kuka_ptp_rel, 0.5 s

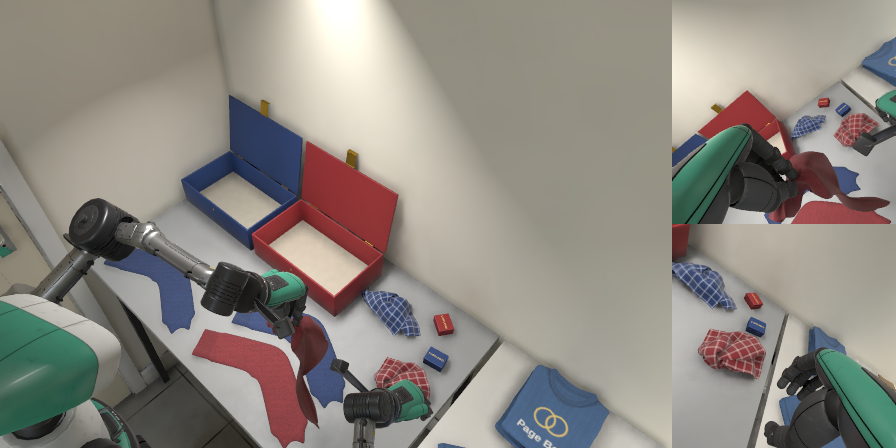R joints 67 76 -58 113 57 -69 49, 531 -340 157, 0 0 -100, 99 -17 0, 40, tips 15 19 124, 21 74 125, 4 74 125, -13 74 122, -28 77 109. L joints 127 0 -81 84 80 -99 83, 446 -137 391, 1 1 -100, -100 -3 -1, 0, tips 15 -37 125, 22 -52 126, 1 -50 126, -12 -47 122, -28 -49 109. Torso joints 229. Base. Camera 116 -561 1205, 50 47 -73, 67 -74 -1

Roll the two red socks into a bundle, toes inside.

R: GRIP(40.2)
L: PTP_REL {A1 -1.36, A2 0.26, A3 -0.75, A4 3.84, A5 -0.49, A6 -0.40, A7 3.74}
